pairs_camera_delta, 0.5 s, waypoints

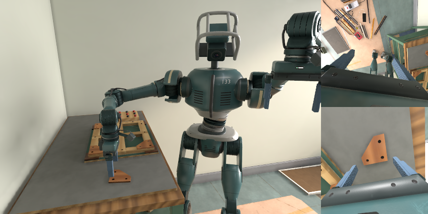R -193 240 850, 1 96 28, 6 28 -96, 102. L 361 -4 578, 1 96 28, -96 -7 29, 110. Base. Camera 529, -1 -96 -28

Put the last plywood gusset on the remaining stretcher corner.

R: position x=+0 y=+38 z=+11 rotation rx=-0.1 ry=+0.0 rz=+0.0 | L: position x=+0 y=+0 z=+0
